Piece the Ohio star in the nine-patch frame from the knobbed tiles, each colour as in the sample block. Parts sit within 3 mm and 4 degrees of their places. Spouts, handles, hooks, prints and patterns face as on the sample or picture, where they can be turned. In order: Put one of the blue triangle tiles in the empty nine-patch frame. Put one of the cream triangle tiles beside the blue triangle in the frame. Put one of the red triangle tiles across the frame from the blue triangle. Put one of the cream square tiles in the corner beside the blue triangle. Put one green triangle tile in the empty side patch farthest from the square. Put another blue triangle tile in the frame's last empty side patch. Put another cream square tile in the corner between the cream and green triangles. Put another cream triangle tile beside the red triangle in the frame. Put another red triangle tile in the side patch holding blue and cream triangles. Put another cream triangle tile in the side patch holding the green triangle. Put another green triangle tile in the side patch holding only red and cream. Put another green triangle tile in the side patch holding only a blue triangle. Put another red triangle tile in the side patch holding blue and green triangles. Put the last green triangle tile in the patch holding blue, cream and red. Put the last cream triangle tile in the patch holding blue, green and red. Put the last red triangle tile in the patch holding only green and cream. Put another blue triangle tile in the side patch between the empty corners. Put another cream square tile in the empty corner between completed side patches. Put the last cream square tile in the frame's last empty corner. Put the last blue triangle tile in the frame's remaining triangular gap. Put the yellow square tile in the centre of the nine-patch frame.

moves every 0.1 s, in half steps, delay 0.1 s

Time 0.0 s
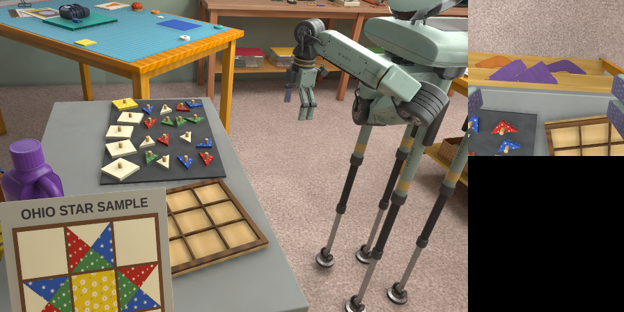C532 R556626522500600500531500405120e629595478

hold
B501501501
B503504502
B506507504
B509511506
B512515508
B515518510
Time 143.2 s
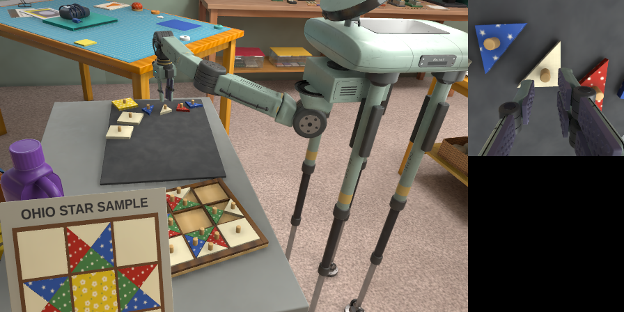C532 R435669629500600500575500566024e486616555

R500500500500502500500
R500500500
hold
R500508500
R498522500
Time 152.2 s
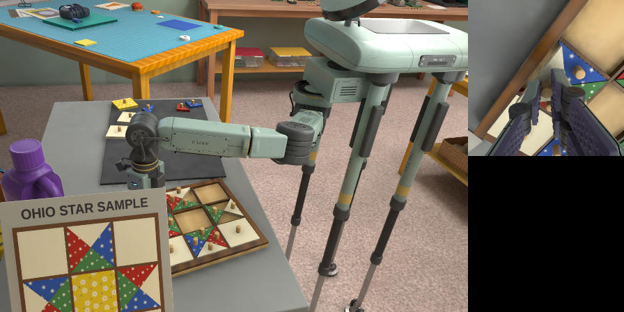C532 R454668438500600500544500590010e543616451

R500532500
R500526500
R500522500
R500520500
R500516500
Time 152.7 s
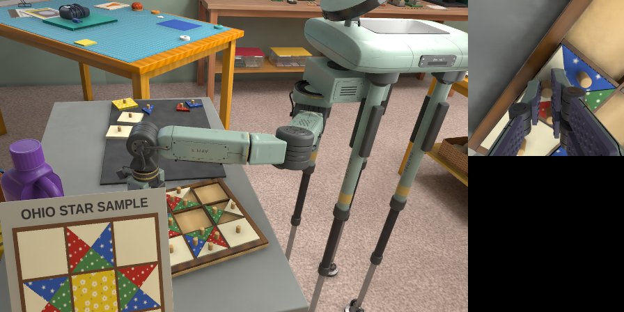C532 R454675438500600500544500590010e543619451

R500510500
R500504500
hold
hold
R500502500500500500514
hold
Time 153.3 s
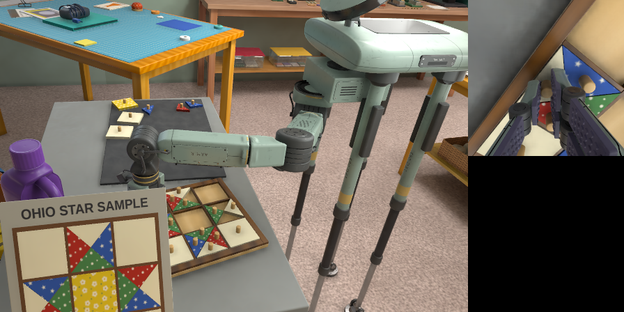C532 R454677438500600500544500590010e544620450

hold
hold
R500498500
hold
hold
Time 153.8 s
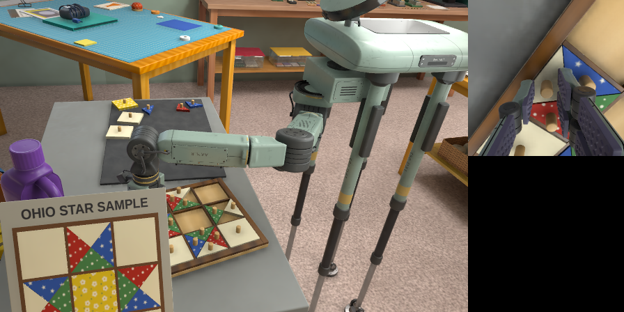C532 R454677438500600500544500590024e544620450

hold
R500494500
R500486500
R499474506
R499458516
R500454543500502500500
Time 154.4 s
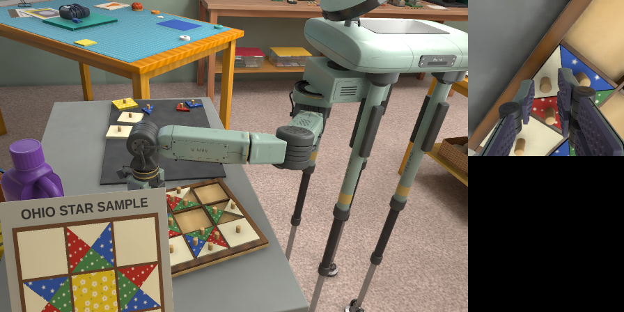C532 R454671440500600500544500590024e544617451

R501462575
R498476599500502500500
R499488608500502500500
R499492608500502500500
R499494608502502500500
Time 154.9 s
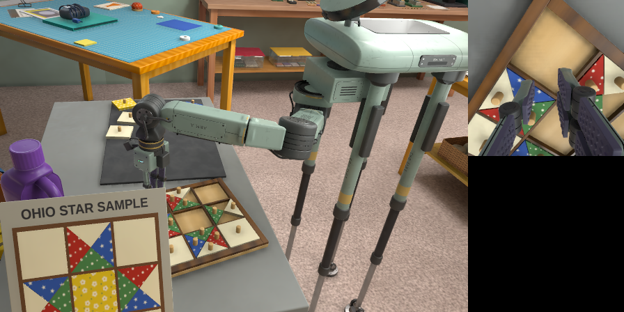C532 R454665465499600499546501589024e543611453

R499498608502504500500
R497498607
R499498608
R499500608502502498500
R499500608502504498500
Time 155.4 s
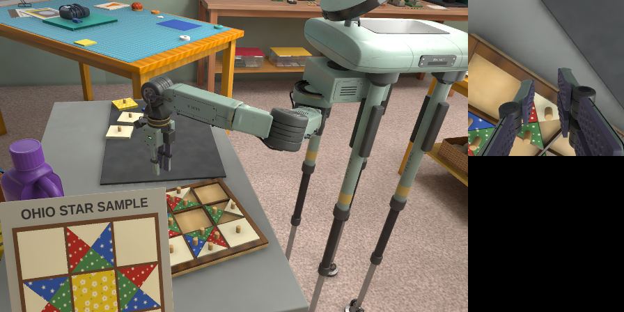C532 R454664494499600499548501588024e536608457

R499500606
R499500606500502500500
R499500608500504500500
R499500608
R499500608502502500500
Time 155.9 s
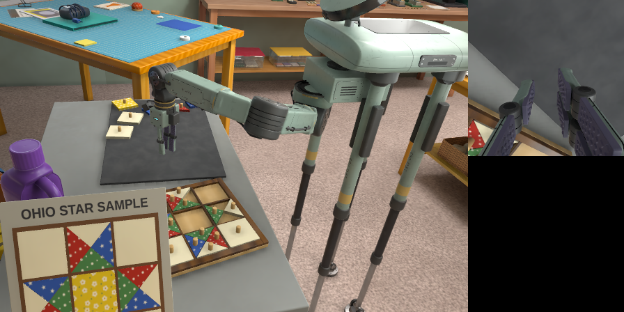C532 R453664523500600499551501586024e523605465

R499500606502502500500e444504543
R499500606500504500500e435528543
R499502609e432528551
R497502605502502500500
R499500606502502500500
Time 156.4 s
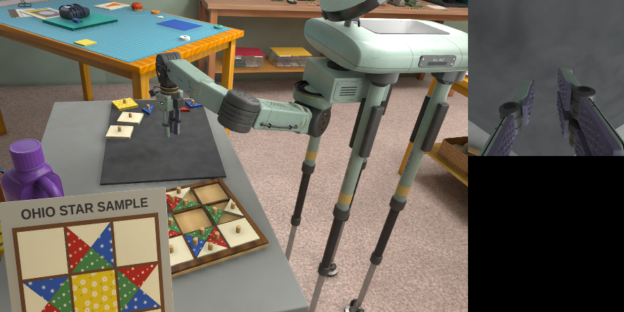C532 R453665551500600499553501585024e506608479

R499500608502504500500
R497502607
R499502606500502500500
R499502608500502500500
R499502608502504502500
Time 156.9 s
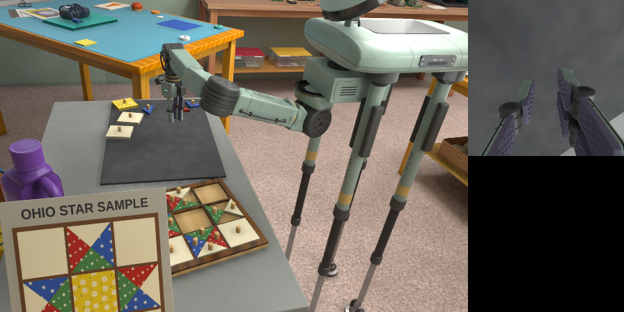C532 R453665580500600499555500584024e493607500

R499504608
R499504606500502500500
R499506608500502500500
R499508606502504502500
R499508606
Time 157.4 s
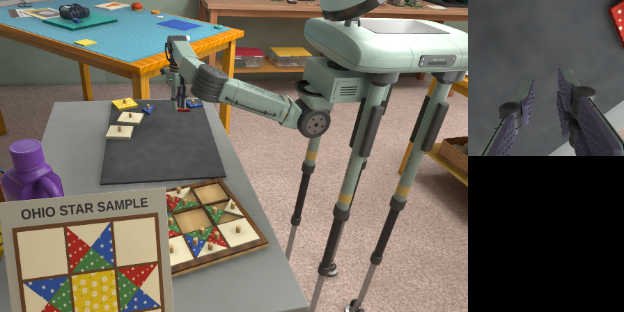C532 R452666609500600499557501582024e486609526

R499510606502502500500
R499512597500502500500
R499512585500504502500
R499508563
R499506540502502500500
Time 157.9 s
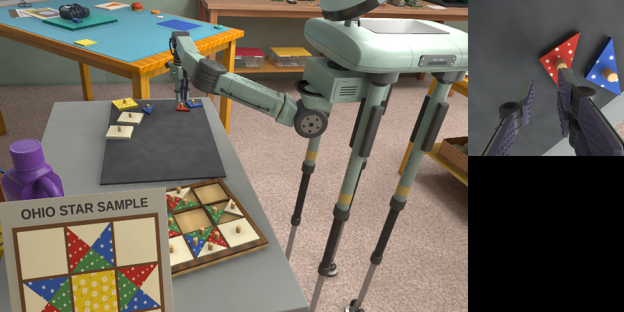C532 R453669633500600499559501581024e486612550

R498504522
hold
hold
hold
R498514500
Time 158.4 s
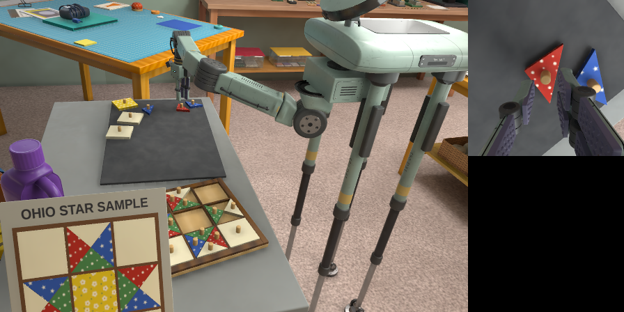C532 R452670636500600500559500581024e486613553

R498528498
R498536498
R498534500500500500476
R500526500
R502518500
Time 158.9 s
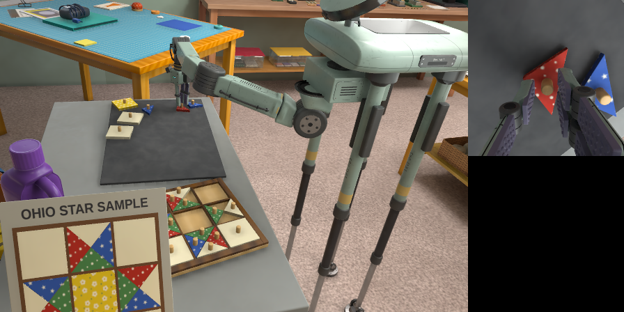C532 R452678636500600500559500580019e485617552

hold
hold
hold
hold
R500490500
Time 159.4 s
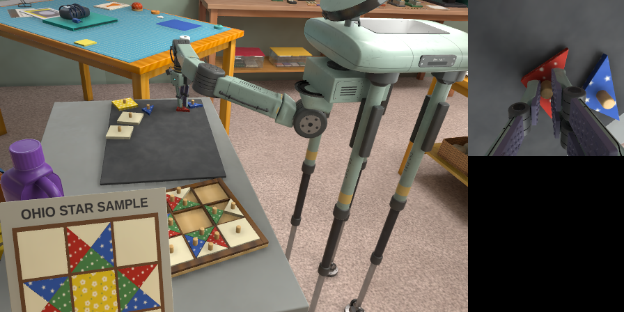C532 R452678636500600500559500580010e485617552

R500478498
R503462484500498502500
R508452467500496500500
R518458436500490500500
R527470409500486500500
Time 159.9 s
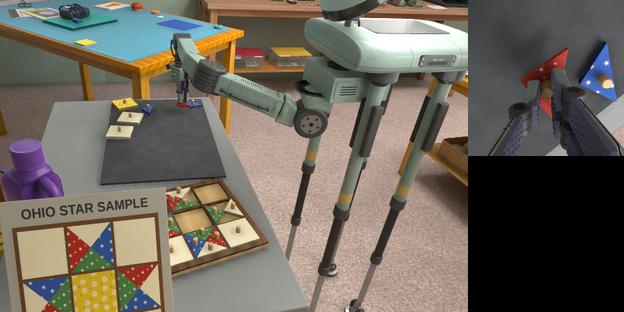C532 R454669629499600500556501583010e485611544

R531482394500482498500
R532490390498478498500
R532496388498476498500e518488387
R534496390498476498500e516516389
R532498392498476498500e523516392
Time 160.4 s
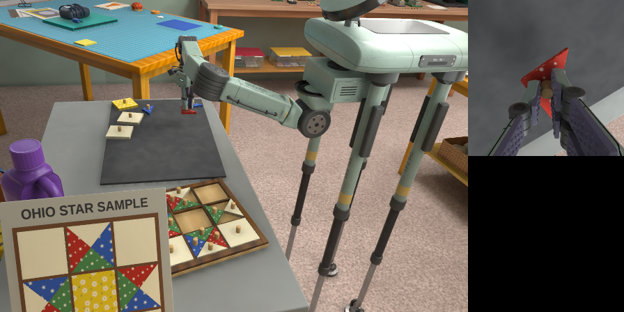C532 R463666600499600500539500592010e489607513

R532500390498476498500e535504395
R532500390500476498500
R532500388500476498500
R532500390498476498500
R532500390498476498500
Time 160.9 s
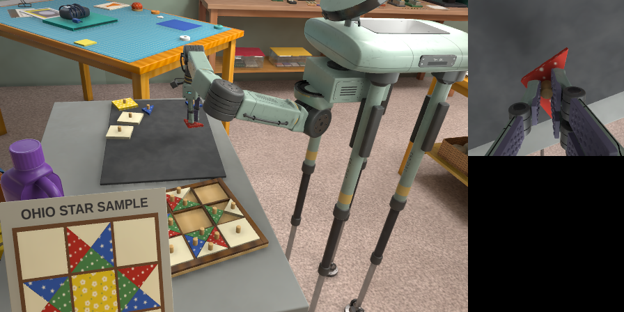C532 R471666570499600500518500598010e502607485

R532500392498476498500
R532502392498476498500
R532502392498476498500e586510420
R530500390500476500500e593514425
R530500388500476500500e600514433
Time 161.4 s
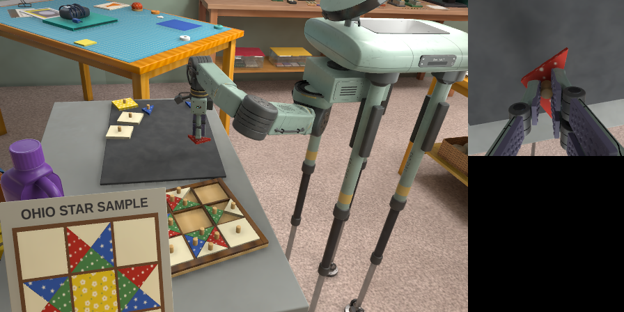C532 R480666541499600500495500600000e525608462

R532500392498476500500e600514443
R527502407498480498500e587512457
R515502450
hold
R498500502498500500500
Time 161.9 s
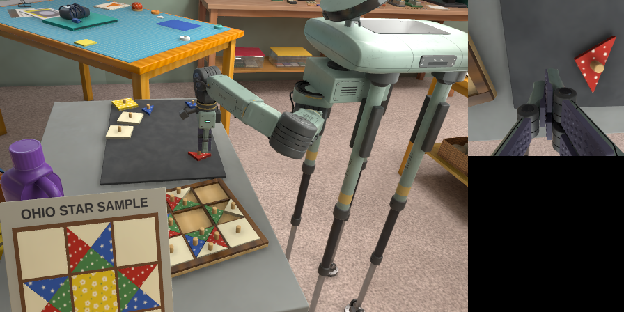C532 R485666523500600500483500598000e542611453

hold
hold
R499500508500500500524
R495502517
R488508534
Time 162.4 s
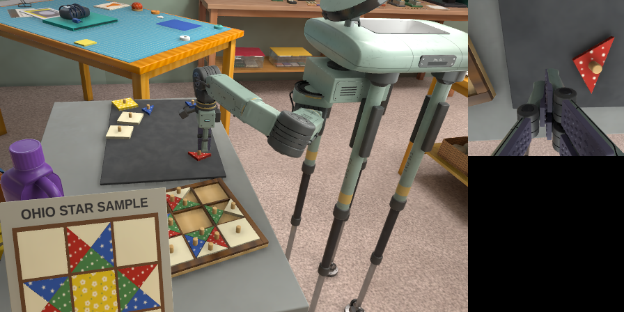C532 R485666525500600500482500598002e540610454

R483512548
R482514556
R482512556
R486508544
R491506527502500500500
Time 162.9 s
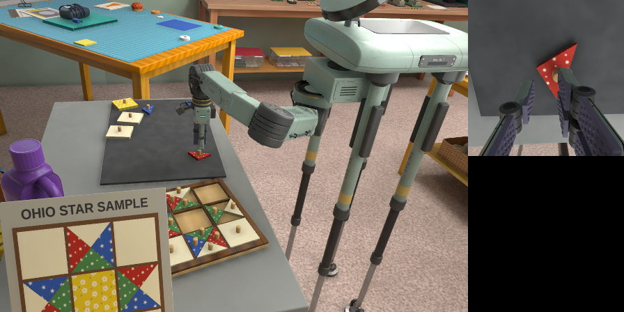C532 R480669538500600499482501598024e527608461

R496502511
R499500504
hold
hold
R500516498
R501530496
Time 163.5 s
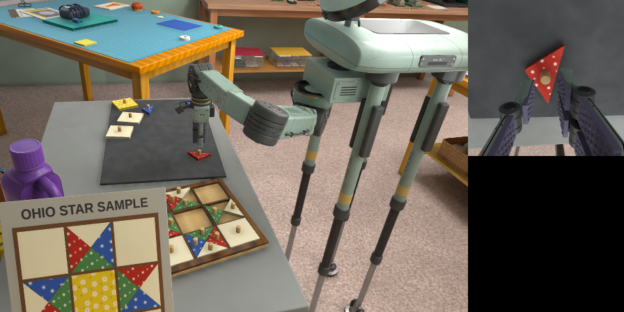C532 R480670540500600500482500598024e526609462

R500536498
R502534500500500500476
R502524500
R500516500
hold
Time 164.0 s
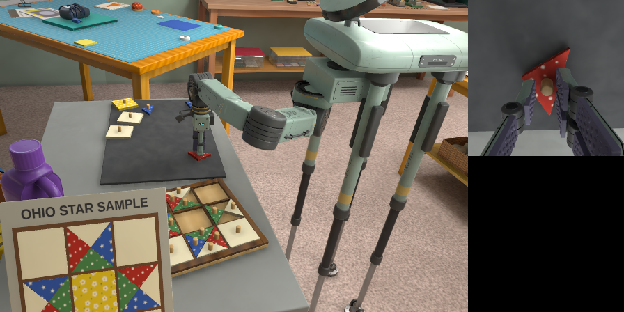C532 R480678539500600500482500598014e525612461

hold
R500492500
R500480498
R502462488500498500500
R509448473500496500500
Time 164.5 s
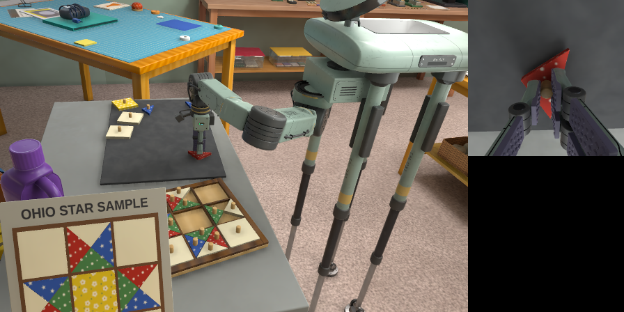C532 R480675539500600500482500598010e527610461

R519452442500492500500e558494472
R526466413500486498500
R531482396500482498500
R531492394498480500500
R531498394498480500500
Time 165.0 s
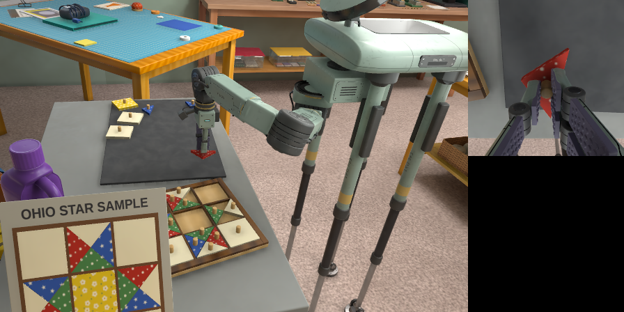C532 R486666519500600501471499596010e549611451

R534500392498478498500
R531500394500478500500
R531502394500478500500
R532504392498480500500e584522495
R531506398498480500500e573522499
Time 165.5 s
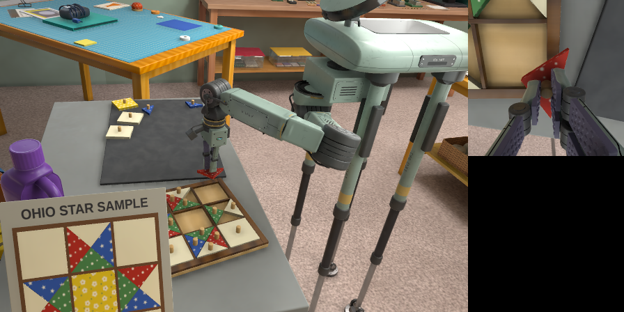C532 R495666491500600501453499588010e576616447

R528508410498478500500
R524508425498478500500
R515506450498484500500
R508504467500488498500
R503500484
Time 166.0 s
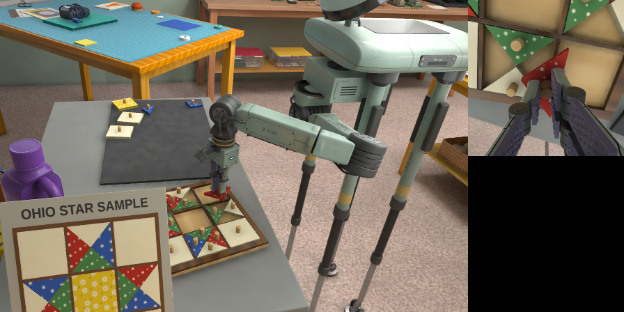C532 R501668471500600500438500579010e588619448

R501500496498498500500
hold
hold
R498512500502504500500
R498524500502506500500
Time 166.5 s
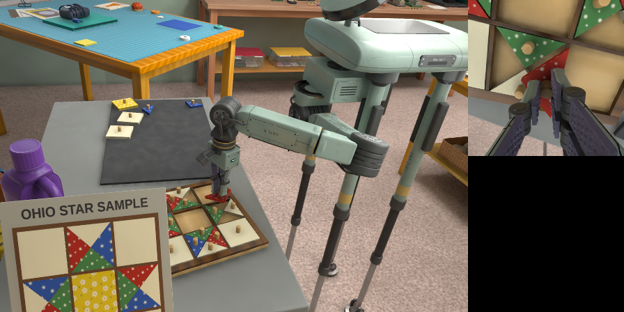C532 R501668470500600500437500578010e588619448

R498528500
R500526500
R500522500
R500520500
R500516500
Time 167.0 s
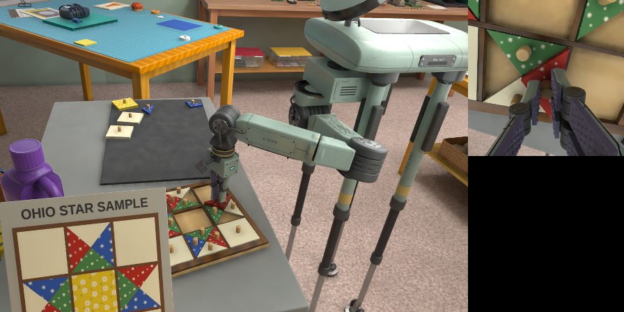C532 R501675469500600500439500579010e588622447

R500510500
R500506500
R500502500
hold
hold
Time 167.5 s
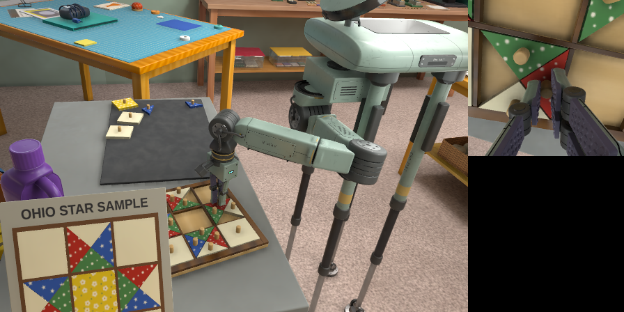C532 R501677470500600500439500579010e588623447

R500500500500500500514
R500498500
hold
hold
hold
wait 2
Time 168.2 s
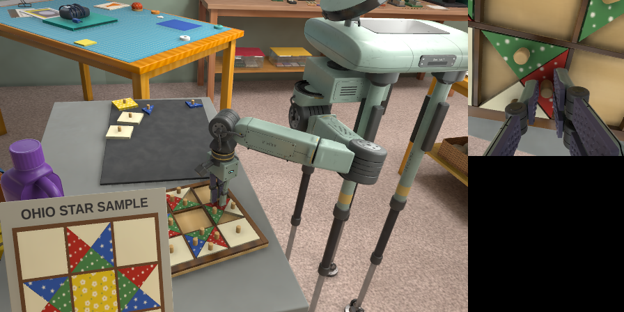C532 R501677470500600500439500579023e588623447

hold
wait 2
R500494500
R500486500
R499472506
R497456518
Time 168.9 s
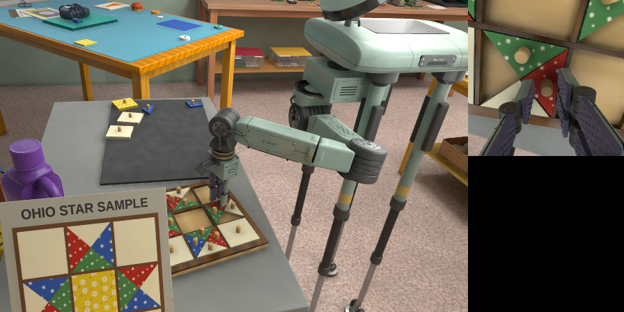C532 R501675470500600500439500579024e588621447

R490454545
R484464578
R480478600
R479486608
R477494608e422478504
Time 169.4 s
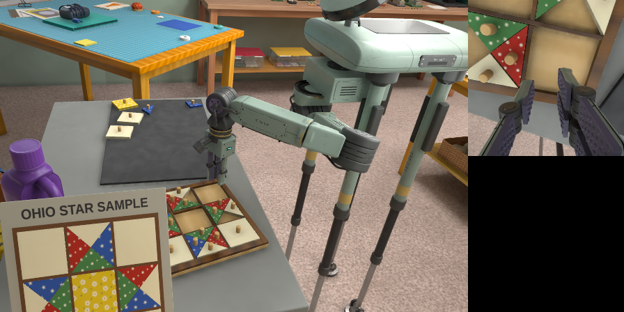C532 R497665487500600500439500579024e576613448

R476496611
R478498610
R478498610
R478500610e402476527
R477500608e389504529
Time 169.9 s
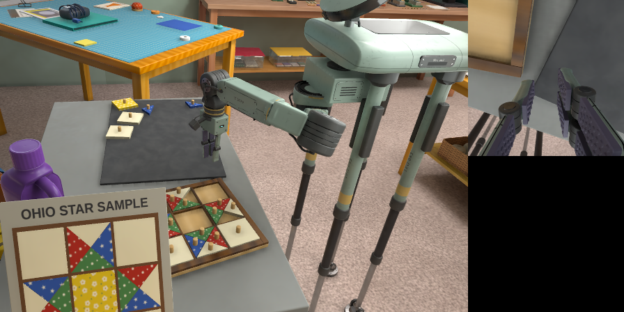C532 R491664517500600500439500579024e551605453

R476500611e386508536
R476500611e390498549
R476500610e388510555
R476500610e393512564
R477502606e408498573
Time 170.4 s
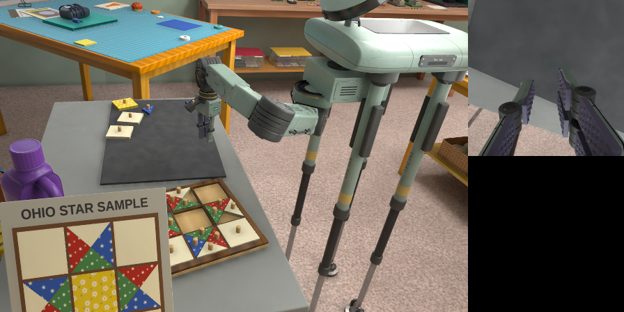C532 R485664547500600500439500579024e520607467

R479500608e416490580
R479500608e414514584
R477500608e419522587
R477502608e432508593
R478502610e444496598
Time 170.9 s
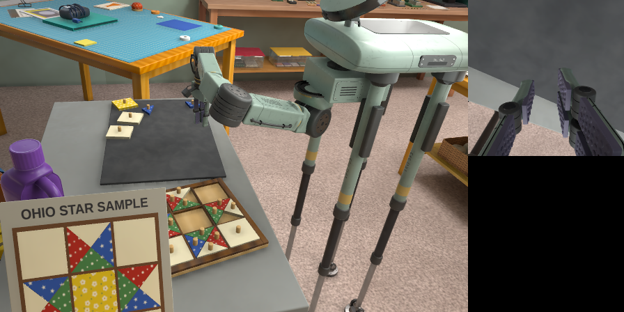C532 R479665576501600500439501579024e498608491

R479502608e454494599
R477502608e460498600
R477504606e465504601
R477504608
R477506608
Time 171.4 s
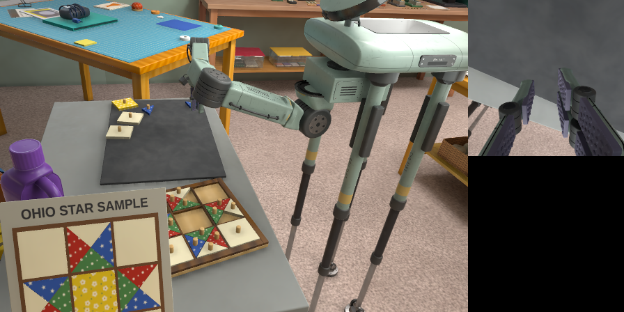C532 R473665605501600500439501579024e487608519

R477508608
R475510607
R474510609
R478510602
R481510582
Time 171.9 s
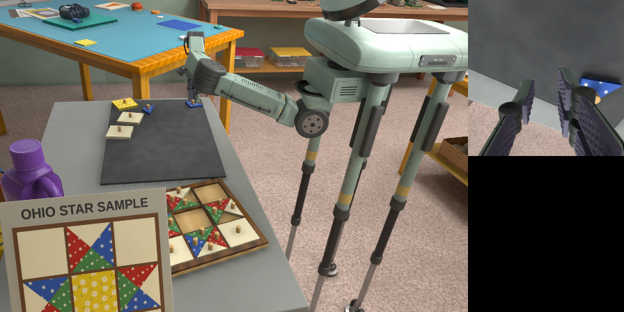C532 R467668634501600500439501579024e486611549

R485508562
R487508540
R492504523
hold
hold
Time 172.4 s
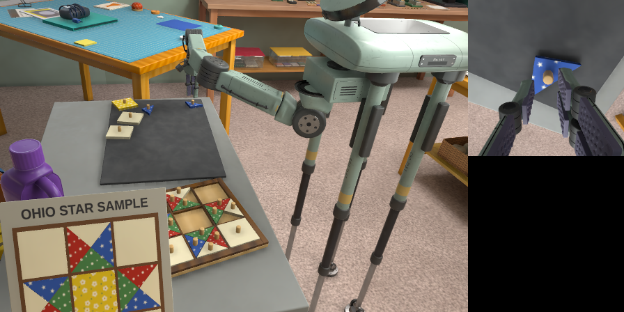C532 R464670647501600500439500579024e488614560

hold
hold
R498514498
R498530498
R500538498
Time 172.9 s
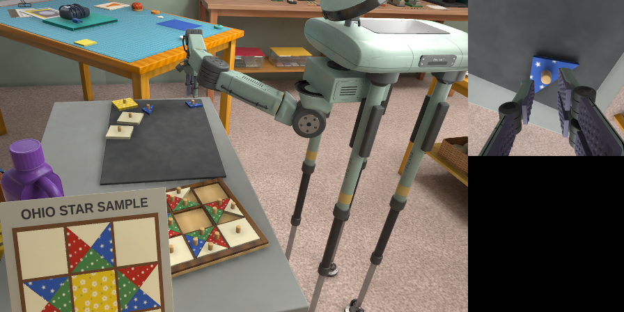C532 R464672647500600500439500579024e487615559

R500534500500500500476
R500526500
R500514500
R500506500
hold
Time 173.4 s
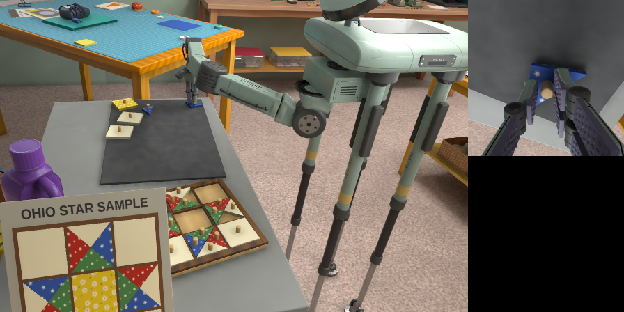C532 R464678647500600500439500579012e487617559

hold
hold
hold
R500492500
R500480498
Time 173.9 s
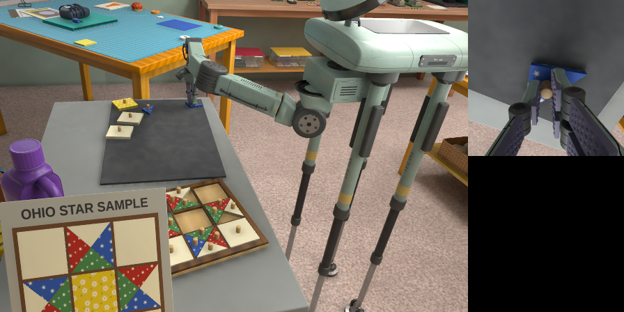C532 R464678647500600500439500579010e487617559

R501462486500502500500
R504452468500504500500
R505456436500506500500
R506470408500510500500
R509482394500512498500e491488393
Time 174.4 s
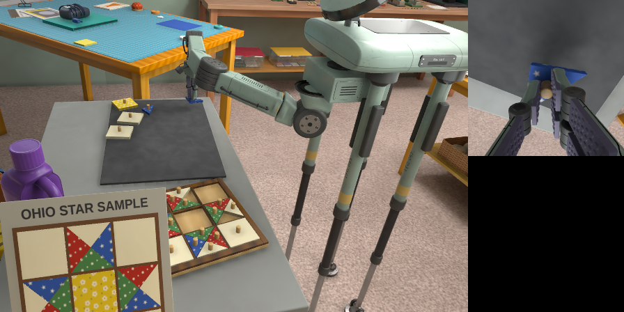C532 R465668637499600501442499581010e486611545

R510488388498514498500e498494390
R510494388498514498500
R510496388498516498500
R510498386498516498500
R510500386498516500500
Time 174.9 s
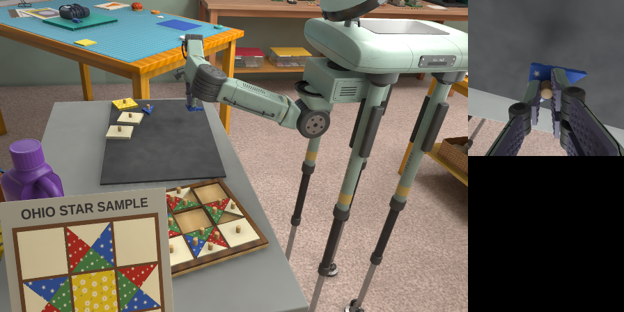C532 R467666607500600501453499588010e488609516

R510500388498516500500
R510500390498516498500
R508502388498514498500e540516400
R510502390500514498500e546520405
R510500388498516500500e553518408
